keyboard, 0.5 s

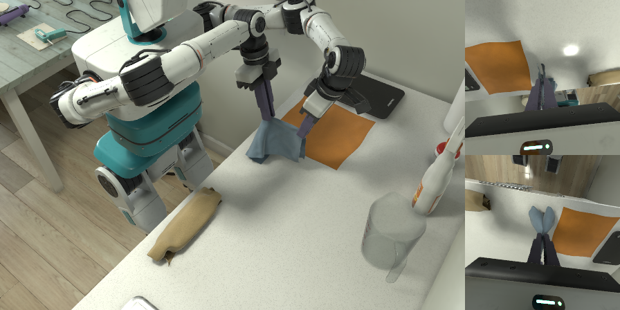R 75 768 851, 20 97 -13, 60 -2 80, 7. L 163 768 784, -22 95 19, -61 2 -79, 8. Base. Camera 1837, -2 74 68, 100 3 0

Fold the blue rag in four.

R> a4 f18 w5 i10 l8 x1 L> a3 f17 w5 i10 l8 x2
